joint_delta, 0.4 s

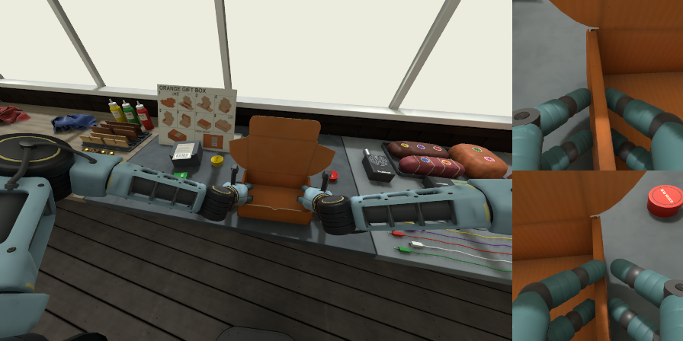R joints 106 42 -127 126 -153 65 26, 525 -138 74, 78 2 -63, -7 -99 -11, 2, tips 19 -1 128, 19 18 131, -19 14 130, -19 -7 127. L joints 101 38 -124 120 -154 59 15, 534 100 59, 76 -12 -64, -13 -99 3, 6, tips 18 10 132, 19 -12 131, -19 -10 126, -19 11 127. Torso joints 677. Base. Head 6 43. Camera 132 9 533, 73 7 -68, 10 -99 0

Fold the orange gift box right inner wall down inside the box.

R530512512517563503469517t500487501i500508500m500510501r500490501 L531513512520549506478518t500512499i500490499m500490502r500510501
